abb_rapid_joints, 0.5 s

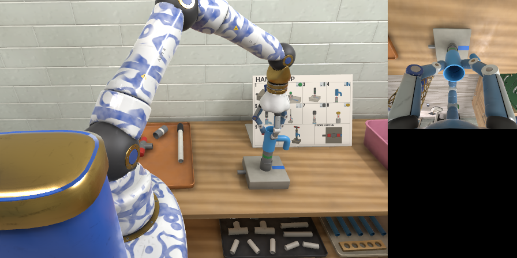R joints 24 48 -44 88 37 58 43, 381 -421 958, 1 -3 -100, -51 -86 2, 33, tips 0 -22 145, 23 14 146, -21 13 146. Torso joints 581. Base. Camera -340 -145 1442, 84 -3 -54, -4 -100 -1
MoveAbsJ [23.9,47.9,-44.0,87.9,37.1,57.5,43.0], vmax, fine, tool0;
g_MoveTo 33.1;
Set_thumb [0.0,-22.4,145.5];
Set_index [23.0,13.9,146.1];
Set_middle [-20.9,12.6,145.7];
Set_torso [581.5];
Set_base [0.0,0.0,0.0];

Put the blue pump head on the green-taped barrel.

MoveAbsJ [23.6,47.1,-44.3,88.1,36.5,58.0,43.2], vmax, fine, tool0;
g_MoveTo 18.1;
Set_thumb [0.5,0.5,133.6];
Set_index [-10.5,-5.1,122.7];
Set_middle [11.5,-3.4,124.9];
Set_base [-0.1,0.0,0.0];
